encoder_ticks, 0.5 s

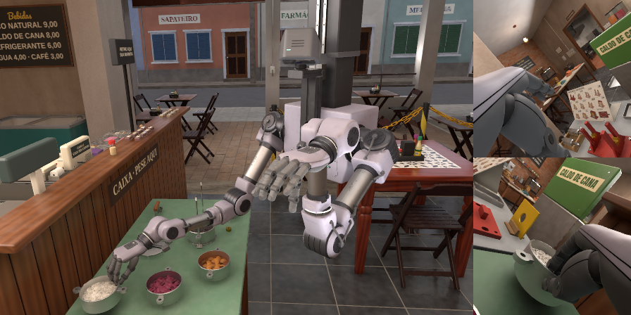R joints 32 2 61 12 -28 -11, 739 -273 859, 48 4 -88, 88 6 48, 0, tips 15 40 124, 21 54 126, 5 53 125, -12 56 122, -29 50 110. L joints 52 3 126 0 -106 0, 566 291 1298, 57 5 -82, -82 -2 -57, 96, tips 15 12 123, 26 -105 124, 5 -106 125, -16 -106 122, -40 -102 103. Torso joints 459. Base. Camera 1025 731 1601, -60 -74 -31, -77 64 -3
2410,2070,2745,2185,1730,1921,0,15,40,124,21,54,126,5,53,125,-12,56,122,-29,50,110,2635,2082,3481,2050,841,2050,96,15,12,123,26,-105,124,5,-106,125,-16,-106,122,-40,-102,103,459,0,0,2048

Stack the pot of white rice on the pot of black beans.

2394,2083,2973,2010,1525,2125,1,20,73,107,19,35,117,5,45,120,-11,49,119,-29,50,110,2635,2081,3481,2049,842,2050,96,15,12,123,26,-105,124,5,-106,125,-16,-106,122,-40,-102,103,459,0,0,2048
